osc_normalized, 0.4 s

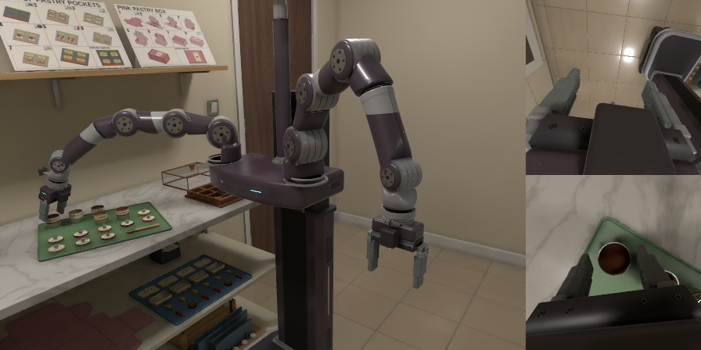R 536 -626 57, 17 -38 -91, -91 -42 0, 64. L 174 527 97, 0 0 -100, 0 -100 0, 94. Base. Camera 885 858 542, -67 -69 -27, -71 71 -4

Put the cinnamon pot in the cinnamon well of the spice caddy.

[-0.004, -0.004, -0.064, 0.000, 0.000, 0.000, -0.36, 0.000, 0.000, 0.000, 0.000, 0.000, 0.000, -1.00, 0.000, 0.000, 0.000]
